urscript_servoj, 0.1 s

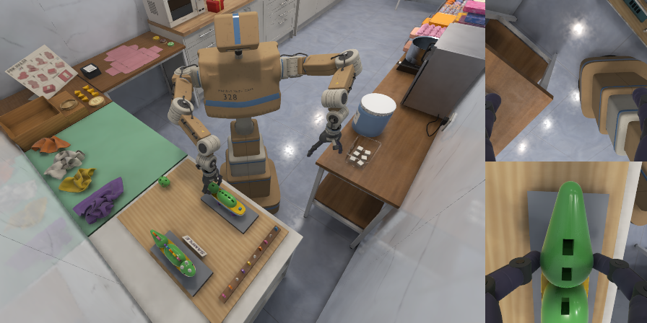R joints 99 3 -123 53 -70 26 7, 490 -188 925, -3 -3 -100, -71 71 0, 45, tips 0 -31 145, 0 31 146. L joints 123 38 -126 89 -76 25 -134, 430 360 1042, 0 0 -100, 0 -100 0, 126, tips 0 75 146, 0 -74 147. Torso joints 544. Base. Camera 1115 -28 1915, -62 0 -79, 8 99 -7
servoj([1.7215, 0.0549, -2.1458, 0.9312, -1.2221, 0.4459, 0.1228]) # right
rq_move(164) # right
set_thumb([0.000, -0.031, 0.145]) # right
set_index([0.000, 0.031, 0.146]) # right
servoj([2.1537, 0.6650, -2.2062, 1.5466, -1.3212, 0.4440, -2.3459]) # left
rq_move(0) # left
set_thumb([0.000, 0.075, 0.146]) # left
set_index([0.000, -0.074, 0.147]) # left
set_torso([0.544])
set_base([0.000, 0.000, 0.0000])

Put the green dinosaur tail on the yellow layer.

servoj([1.7053, 0.0481, -2.1524, 0.9161, -1.2110, 0.4438, 0.1204]) # right
rq_move(194) # right
set_thumb([0.000, -0.003, 0.135]) # right
set_index([0.000, -0.009, 0.129]) # right
servoj([2.1534, 0.6637, -2.2067, 1.5443, -1.3213, 0.4451, -2.3473]) # left
set_base([0.000, 0.000, 0.0002])
